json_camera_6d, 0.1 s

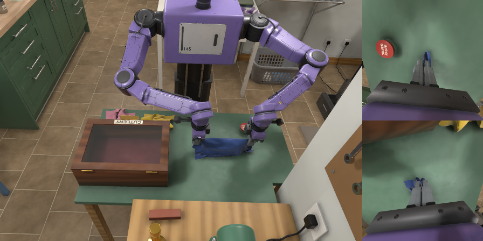R 66 88 1103, -4 58 81, 1 -81 58, 7. L 303 93 1110, -4 59 81, -1 81 -59, 6. Base. Camera 931, 4 -68 -73
{"right": {"position": [0.066, 0.088, 1.103], "rotation": [-0.999, -0.029, -0.027, 0.008, -0.811, 0.585], "gripper": 0.007}, "left": {"position": [0.303, 0.093, 1.110], "rotation": [0.999, 0.030, 0.026, -0.009, 0.810, -0.587], "gripper": 0.006}, "base": [0.000, 0.000, 0.000]}

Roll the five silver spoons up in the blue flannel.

{"right": {"position": [0.067, 0.076, 1.105], "rotation": [-0.999, -0.030, -0.029, 0.012, -0.868, 0.497], "gripper": 0.004}, "left": {"position": [0.304, 0.082, 1.112], "rotation": [0.999, 0.028, 0.024, -0.012, 0.865, -0.501], "gripper": 0.006}, "base": [0.000, 0.000, 0.001]}
